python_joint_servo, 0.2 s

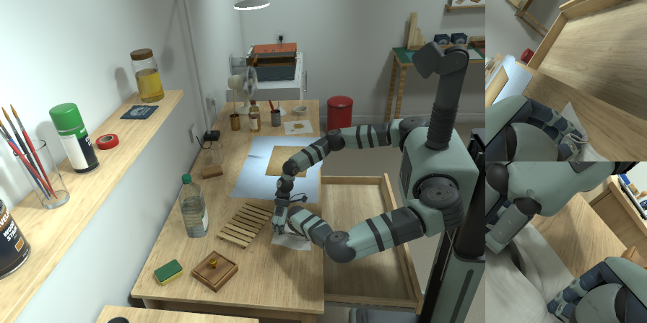R joints 77 16 84 59 44 -15 -123, 558 -12 791, 0 0 -100, 20 98 0, 0, tips 11 41 102, 17 37 104, 4 40 104, -10 38 102. L joints 73 25 90 82 54 -13 -137, 451 14 792, 0 -1 -100, 20 98 -1, 0, tips 13 -39 101, 19 -47 105, 4 -47 104, -10 -43 103. Torso joints 728. Base. Camera 385 1050 1858, 23 -81 -54, -97 -21 -10
right.servo_j([1.336, 0.285, 1.468, 1.033, 0.775, -0.264, -2.149])
right.gripper.move(0.000)
right.move_thumb(0.011, 0.041, 0.102)
right.move_index(0.017, 0.037, 0.104)
right.move_middle(0.004, 0.040, 0.104)
right.move_ring(-0.010, 0.038, 0.102)
left.servo_j([1.266, 0.435, 1.567, 1.423, 0.950, -0.228, -2.386])
left.gripper.move(0.000)
left.move_thumb(0.013, -0.039, 0.101)
left.move_index(0.019, -0.047, 0.105)
left.move_middle(0.004, -0.047, 0.104)
left.move_ring(-0.010, -0.043, 0.103)
torso.move(0.728)
base.move(0.000, 0.000, 0.000)

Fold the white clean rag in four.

right.servo_j([1.340, 0.286, 1.468, 1.035, 0.778, -0.265, -2.146])
right.move_thumb(0.018, 0.070, 0.081)
right.move_index(0.015, 0.020, 0.093)
right.move_middle(0.004, 0.031, 0.098)
left.servo_j([1.263, 0.434, 1.563, 1.420, 0.950, -0.226, -2.388])
left.move_thumb(0.018, -0.067, 0.083)
left.move_index(0.016, -0.027, 0.094)
left.move_middle(0.004, -0.036, 0.099)
left.move_ring(-0.010, -0.042, 0.103)
